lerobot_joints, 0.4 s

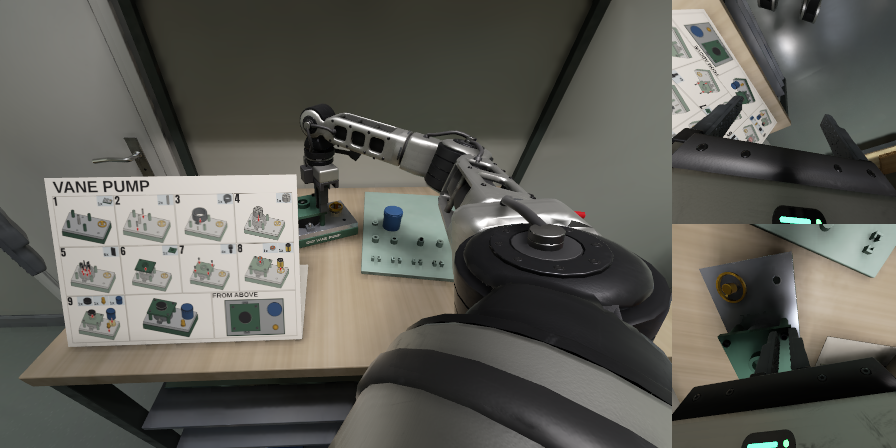R joints 74 70 -65 81 -97 99 126, 453 -468 109, 0 0 -100, -89 45 0, 15. L joints 108 18 -76 90 -72 109 -103, 402 39 288, 0 0 -100, 0 100 0, 110. Torso joints 429. Base. Head -52 36. Camera 94 -69 438, 50 -64 -59, -79 -62 0
{"right_j1.pos": 73.6, "right_j2.pos": 69.7, "right_j3.pos": -64.9, "right_j4.pos": 81.0, "right_j5.pos": -97.2, "right_j6.pos": 98.5, "right_j7.pos": 126.4, "right_grip.pos": 13, "left_j1.pos": 108.2, "left_j2.pos": 18.4, "left_j3.pos": -75.9, "left_j4.pos": 90.1, "left_j5.pos": -71.7, "left_j6.pos": 109.0, "left_j7.pos": -103.0, "left_grip.pos": 100, "t1.pos": 428.8, "forward.pos": 0.0, "left.pos": 0.0, "turn_left.pos": 0.0, "pan.pos": -52.0, "tilt.pos": 36.0}

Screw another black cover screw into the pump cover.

{"right_j1.pos": 73.6, "right_j2.pos": 69.7, "right_j3.pos": -64.9, "right_j4.pos": 80.9, "right_j5.pos": -97.1, "right_j6.pos": 98.5, "right_j7.pos": 70.8, "right_grip.pos": 13, "left_j1.pos": 108.2, "left_j2.pos": 18.4, "left_j3.pos": -75.9, "left_j4.pos": 90.1, "left_j5.pos": -71.7, "left_j6.pos": 109.0, "left_j7.pos": -103.0, "left_grip.pos": 100, "t1.pos": 428.8, "forward.pos": 0.0, "left.pos": 0.0, "turn_left.pos": 0.0, "pan.pos": -52.0, "tilt.pos": 36.0}
